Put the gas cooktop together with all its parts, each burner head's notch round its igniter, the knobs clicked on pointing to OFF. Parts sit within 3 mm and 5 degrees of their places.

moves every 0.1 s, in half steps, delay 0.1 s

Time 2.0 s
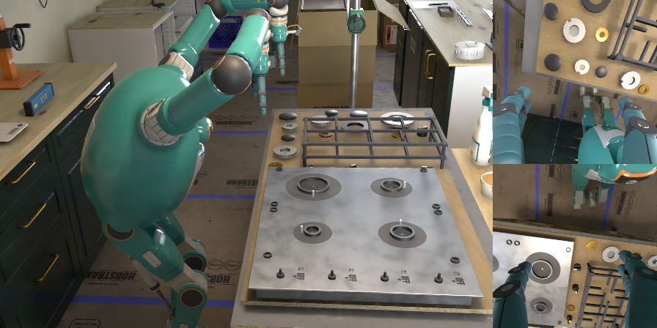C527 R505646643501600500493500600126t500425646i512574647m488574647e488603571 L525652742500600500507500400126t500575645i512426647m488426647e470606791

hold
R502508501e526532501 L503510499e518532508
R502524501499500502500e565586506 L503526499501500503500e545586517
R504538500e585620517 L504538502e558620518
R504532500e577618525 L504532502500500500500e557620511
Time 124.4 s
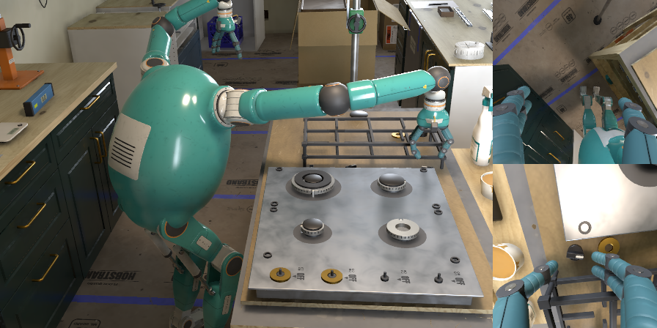C527 R631696636500600500402500519047t500468645i512532646m488532646e557643624 L476659816500600500568500427126t500575645i512426647m488426647e411633830

R501558503500500500500t500500501i500499500m500499500
R500544500
R500524500i500501500
Rt500499500i500501500m500501500
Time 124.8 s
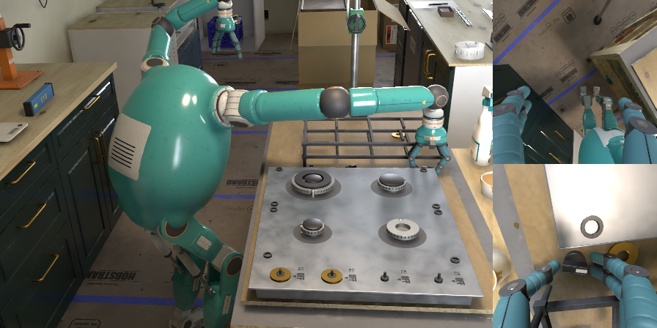C527 R631708637500600500402500519044t500469646i512530646m488530646e557644624 L476659816500600500568500427126t500575645i512426647m488426647e411633830

hold
hold
Rt500505500i500495500m500495500
hold
Rt500505500
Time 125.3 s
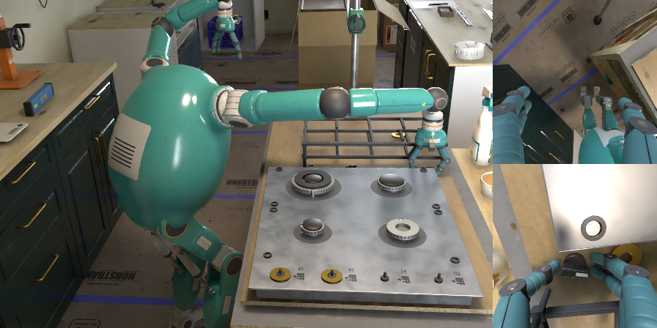C527 R631708637500600500402500519039t500472646i512527646m488527646e557644624 L476659816500600500568500427126t500575645i512426647m488426647e411633830

Rt500505500i500496500m500496500
Rt500505500i500496500m500496500
Rt500505500i500496500m500496500
Rt500503500i500496500m500496500
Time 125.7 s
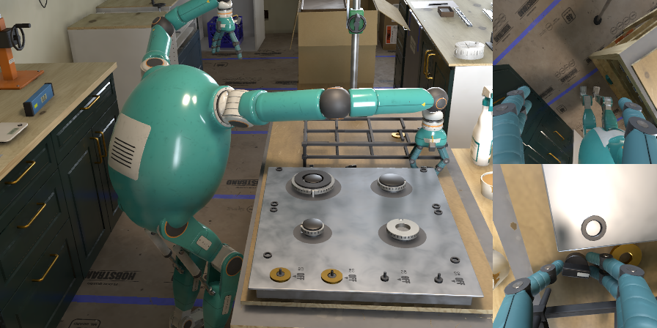C527 R631708637501600501402500519030t500476646i512523646m488524647e557644624 L476659816500600500568500427126t500575645i512426647m488426647e411633830

Rt500500499i500496500m500501500
Rt500502499i500499500m500499500
Rt500520493i500488496m500486496
Rt500534483i500476490m500474490
Ri500475490
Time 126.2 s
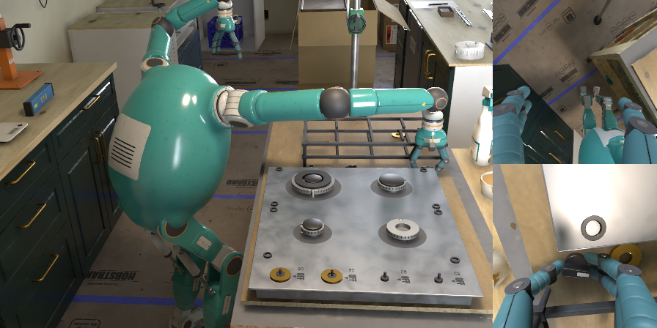C527 R631708637500600501402500519027t500479645i512521646m488523646e557645624 L476659816500600500568500427126t500575645i512426647m488426647e411633830

R500492500t500532483i500474489m500473489
R500478500i500473488m500472488
R500456500t500532483i500472488m500471488
R499436497t500533482
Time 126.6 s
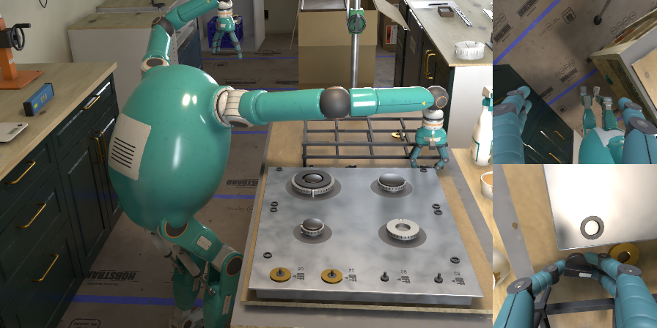C527 R631705637500600501402500519025t500480644i512521646m488523646e557644624 L476659816500600500568500427126t500575645i512426647m488426647e411633830

R495436491500512500500i500471487m500470487
R490452484500536500500t500534481m500469486
R484470477500556500500t500535480i500470486
R480480473500566500500i500469486m500468486
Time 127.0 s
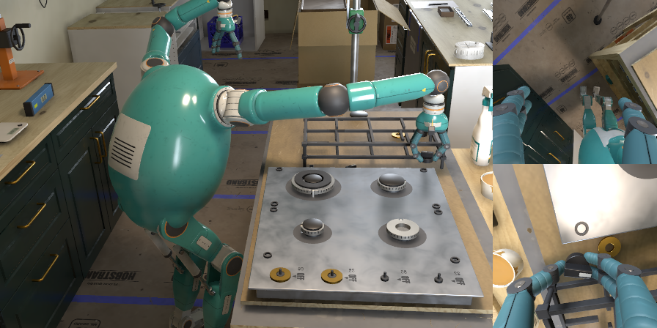C527 R630693634501600501407500536025t500480644i512521646m488523646e555640622 L476659816500600500568500427126t500575645i512426647m488426647e411633830

R479484470500570500500t500536479i500469485m500467485
R479488470500572500500t500538477i500467484m500466484
R478490468499572502500t500540475i500465482m500464482
R478490468500572500500
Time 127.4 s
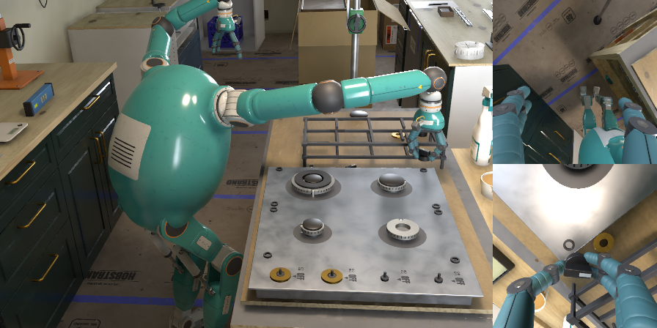C527 R625690628501600500438500578025t500480644i512521646m488523646e550636618 L476659816500600500568500427126t500575645i512426647m488426647e411633830

R479490470500572500500
R478490468500572500500
R478492468500572500500e478490481
R478494468500572500500
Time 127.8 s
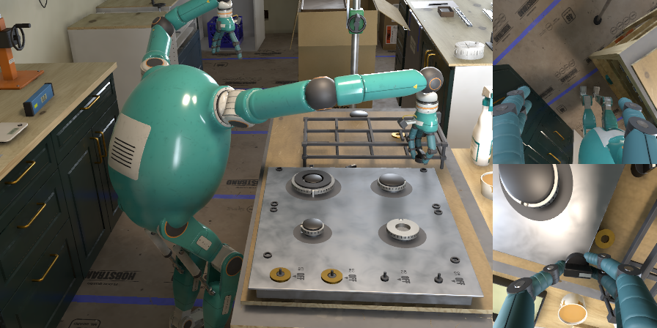C527 R620687621501600500487500599025t500480644i512521646m488523646e545632614 L476659816500600500568500427126t500575645i512426647m488426647e411633830

R479494470502572501500
R478494468500574500500
R479496470500570500500
R479496470500568500500
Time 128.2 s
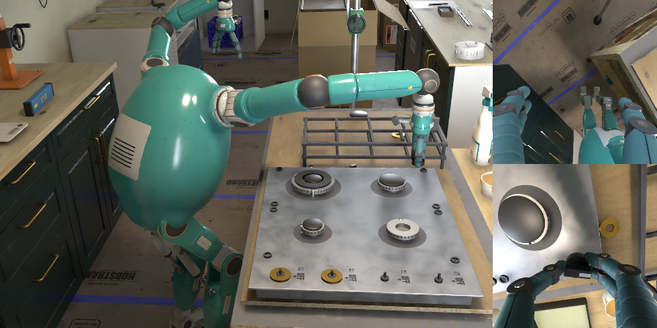C527 R615686614501600500541499591025t500480644i512521646m488523646e540629611 L476659816500600500568500427126t500575645i512426647m488426647e411633830

R483496475500558500500
R486496482500542500500
R493498490500524500500
R497500496500510500500
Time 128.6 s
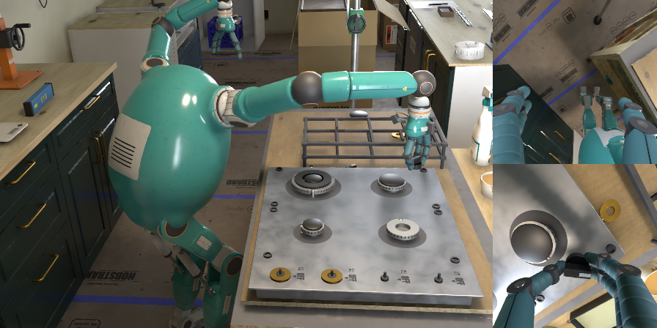C527 R612686609501600501572499569025t500480644i512521646m488523646e537627609 L476659816500600500568500427126t500575645i512426647m488426647e411633830

hold
hold
B500500499
B499499493
B498498483
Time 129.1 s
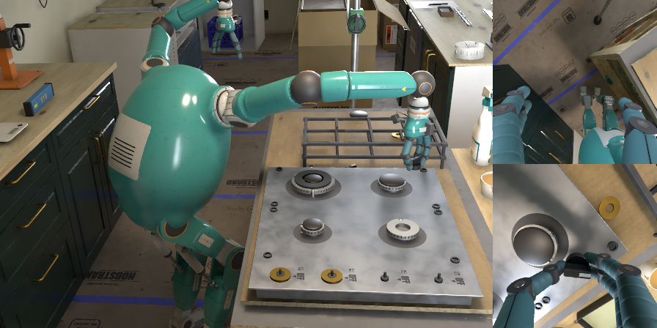C527 R611686608501600500574499568025t500480644i512521646m488523646e536627608 L476659816500600500568500426126t500575645i512426647m488426647e412633830

B497496470
B496495458
R501500498 B495494448
B494493440
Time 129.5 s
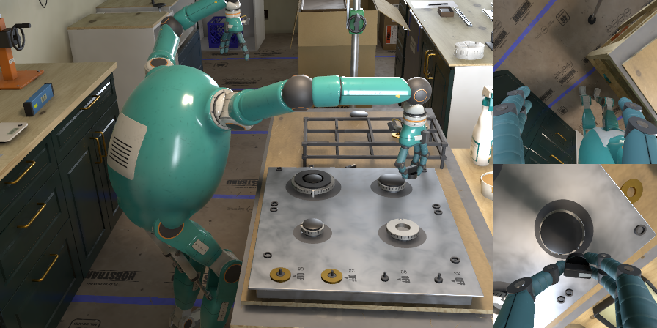C527 R602686588501600500580499560025t500480644i512521646m488523646e525627594 L488659808500600500560500420126t500575645i512426647m488426647e428633830

B493492433
B492491427
B492491425
B492491424
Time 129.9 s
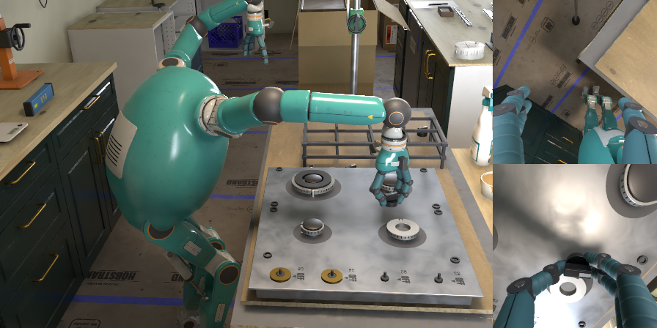C527 R576686551501600500591499542025t500480644i512521646m488523646e501627572 L511659790500600500542500409126t500575645i512426647m488426647e457633823

B492491425
B492491429
Rt500539476 B493492435
B494493442
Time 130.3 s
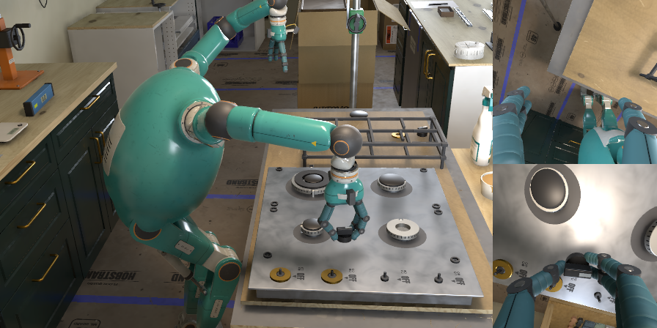C527 R540686518501600500598499520025t500480644i512521646m488523646e472627556 L529659765500600500521500402126t500575645i512426647m488426647e484633810

B495494451
B496496462
B497497474
B499498486
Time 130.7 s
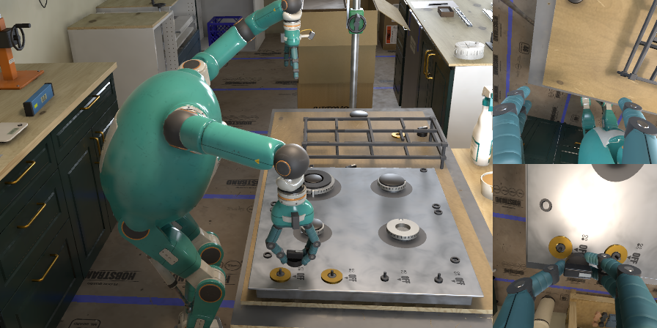C527 R514686502501600500600499507025t500480644i512521646m488522646e455627550 L538659749500600500507500400126t500575645i512426647m488426647e497633800

hold
hold
hold
hold
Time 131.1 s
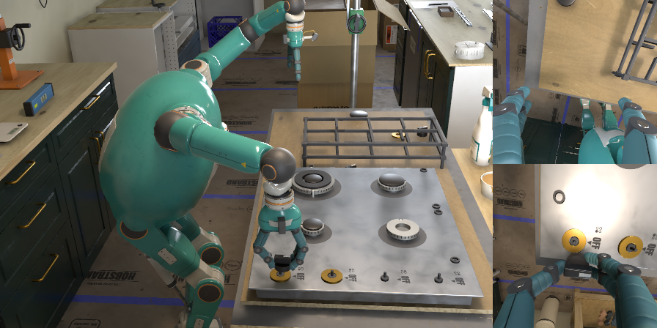C527 R512686501501600500600499505025t500480644i512521646m488522646e454627549 L539659747500600500505500400126t500575645i512426647m488426647e498633800

hold
hold
hold
R498508514501498498500
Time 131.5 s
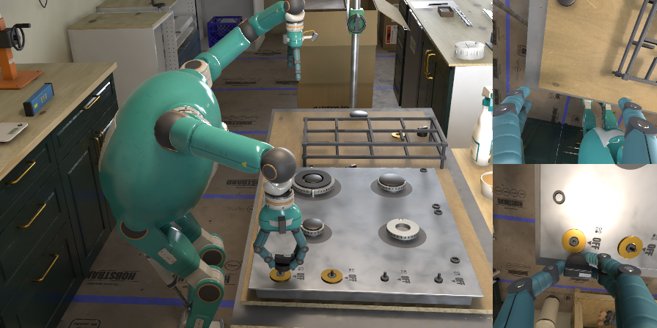C527 R512686501501600500600499505025t500480644i512521646m488522646e454627549 L539659747500600500505500400126t500575645i512426647m488426647e498633800

R494516528503496495500
R493518530501496494500
R493516523500496496500
R496514514501498498500
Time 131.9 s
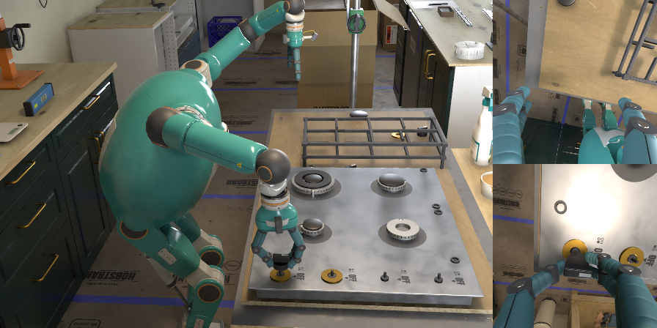C527 R510689506504600500600496508025t500480644i512521646m488522646e448625551 L539659747500600500505500400126t500575645i512426647m488426647e498633800

R499512506503500499500
R501512503
R500512500
R500512500
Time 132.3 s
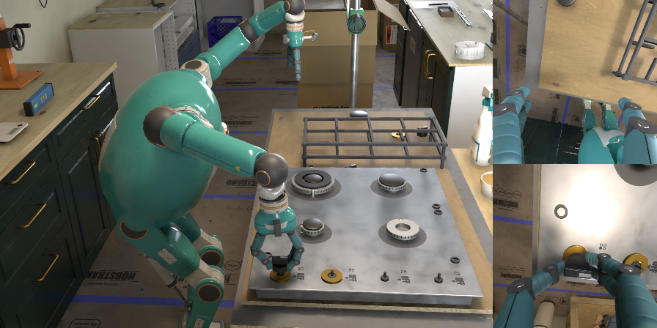C527 R510692507505600501600495508025t500480644i512521646m488522646e448625551 L539659747500600500505500400126t500575645i512426647m488426647e498633800

R500514500
Rt500539477i500464481m500463481
hold
R500500500
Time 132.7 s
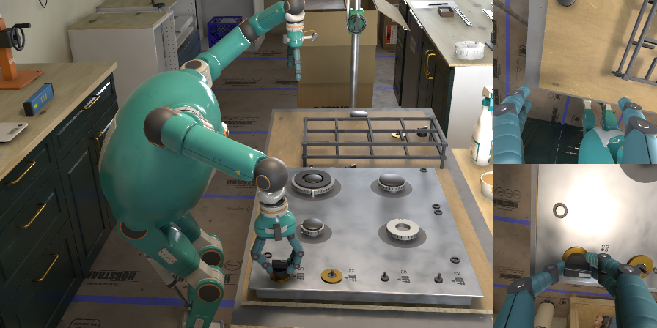C527 R510694507505600501600495508025t500480644i512521646m488522646e448625550 L539659747500600500505500400126t500575645i512426647m488426647e498633800

hold
R500502500
R500508500
R500516500
R500518500
R500524500
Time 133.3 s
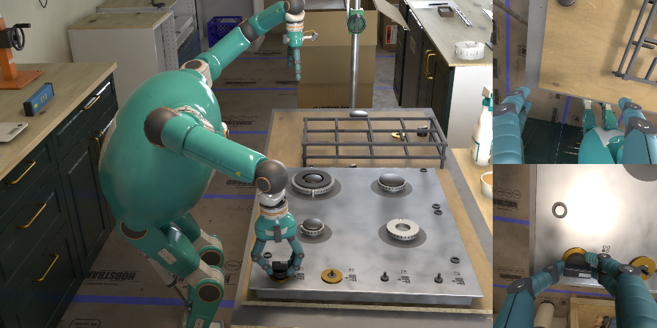C527 R510695507505600501600495508024t500480644i512521646m488522646e448625550 L539659747500600500505500400126t500575645i512426647m488426647e498633800

R500530500
R500536500t500541473i500467484m500466484
R498536499
hold
